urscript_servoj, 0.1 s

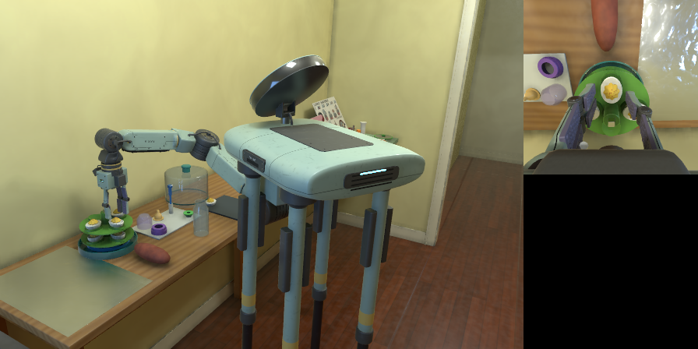R joints -14 113 -81 88 -67 99 77, 467 462 147, 0 0 -100, -49 87 0, 49. Torso joints 616. Base. Camera -940 686 755, 83 -46 -33, -48 -88 3
servoj([-0.2460, 1.9770, -1.4074, 1.5429, -1.1611, 1.7307, 1.3412])
rq_move(150)
set_torso([0.616])
set_base([0.000, 0.000, 0.0000])

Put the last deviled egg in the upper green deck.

servoj([-0.2046, 2.0464, -1.3543, 1.5048, -1.0950, 1.7833, 1.4114])
